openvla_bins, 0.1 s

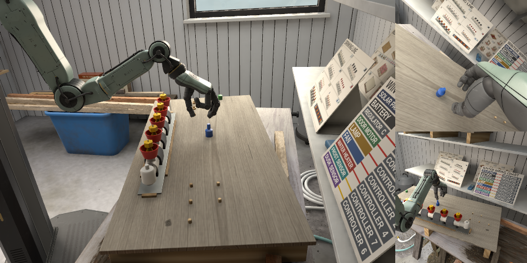R 13 -70 1107, 6 90 44, 99 0 -13, 45, tips 19 24 149, 30 89 150, 8 88 150, -14 48 80. Base. Camera 1264, -7 -90 -44

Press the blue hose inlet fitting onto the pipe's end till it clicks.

134 132 139 128 122 126 101 128 128 128 128 128 128 128 128 128 128 128 128 128 128 128
